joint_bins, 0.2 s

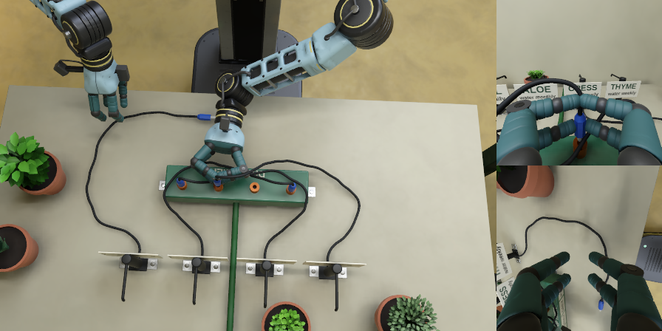R joints 44 67 -44 123 62 -87 -133, 470 -275 115, 34 0 -94, -94 0 -34, 26, tips 19 -21 131, 19 21 131, -19 21 131, -19 -21 131. L joints 81 4 -121 80 -13 -75 -145, 635 -39 121, 99 -12 -2, -12 -99 1, 0, tips 19 6 107, 19 -5 106, -19 -11 106, -19 14 108. Torso joints 721. Camera 862 32 1058, -28 -1 -96, -4 100 0

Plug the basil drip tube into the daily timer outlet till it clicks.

128 128 128 128 128 128 128 58 128 128 128 128 128 128 128 128 128 128 128 128 126 127 127 125 126 129 130 0 128 128 128 128 128 128 128 128 128 128 128 128 128
